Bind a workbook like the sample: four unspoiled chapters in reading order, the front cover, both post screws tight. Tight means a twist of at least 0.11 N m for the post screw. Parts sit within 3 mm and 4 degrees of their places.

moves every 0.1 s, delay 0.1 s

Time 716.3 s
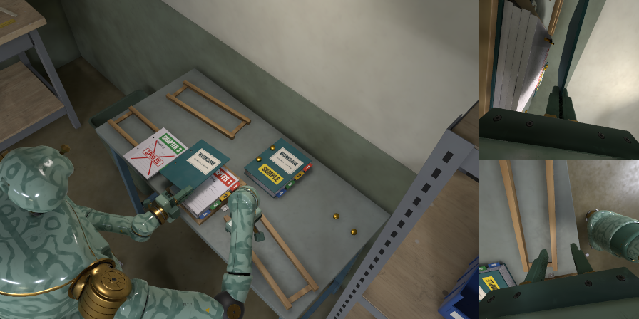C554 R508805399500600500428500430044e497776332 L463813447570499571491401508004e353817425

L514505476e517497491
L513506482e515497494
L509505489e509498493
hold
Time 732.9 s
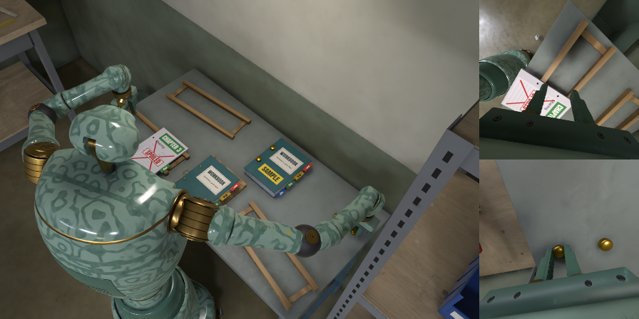C554 R608837419500600500430500571020e551768377 L397805525500600500537500593045e335766492

R493461501500490500500
R485455504500480500500
R476455507500469500500
R467460510500460501500
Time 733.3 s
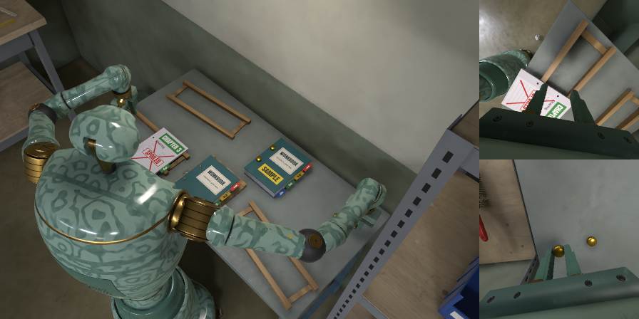C554 R605823420501600501420500560020e553761370 L397805525500600500537500593045e335766492

R458472513499454501500
R452485514499451501500
R447494516499450501500
R445498517500449501500
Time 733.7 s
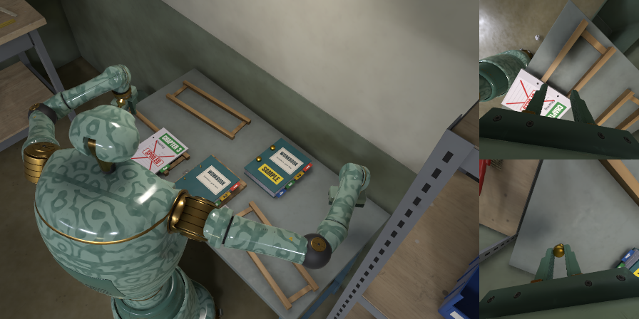C554 R589811425501600500400501501020e553751361 L397805525500600500537500593045e335766492

R444500517500449501500
R445500516500450501500
R446500517499450501500
R445500517499450501500
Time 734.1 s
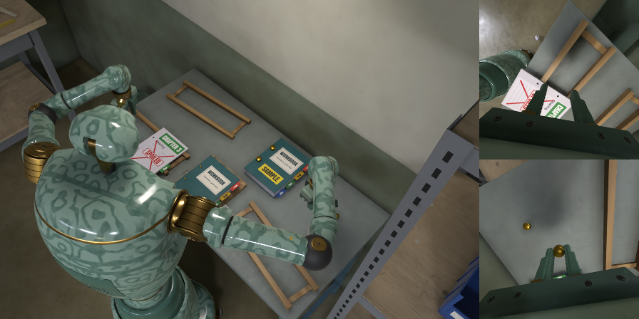C554 R566811431501600500424501435020e553749360 L397805525500600500537500593045e335766492

R445500517500450501500
R446500517500450501500
R445500517500450501500
R446500517500451500500
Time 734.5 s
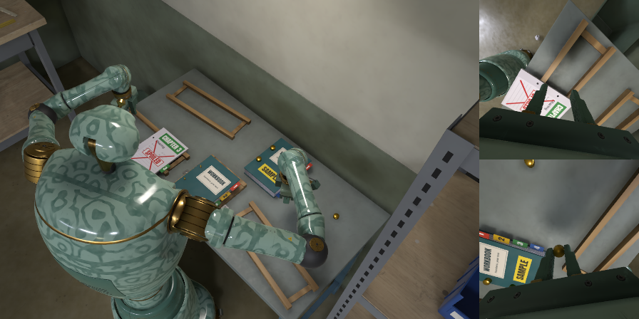C554 R543811438501600500488500401020e552760366 L397805525500600500537500593045e335766492

R445500517499451500500e491532536
R445500517499451500500
R446500518500451501500
R445500517500451501500
